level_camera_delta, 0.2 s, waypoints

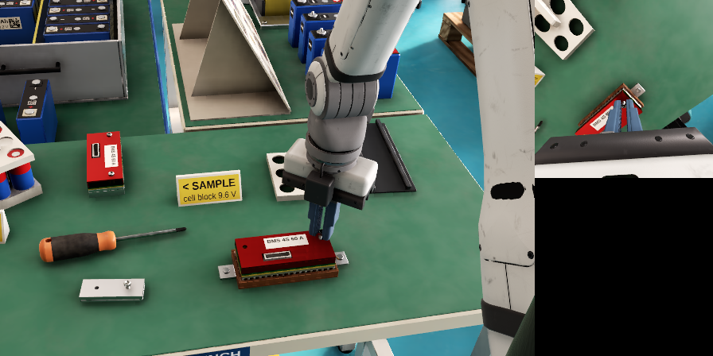R 102 573 615, 0 100 1, 90 0 -44, 8. Camera 630, 3 62 78, 100 -5 0

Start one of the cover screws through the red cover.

R500501498500500500492
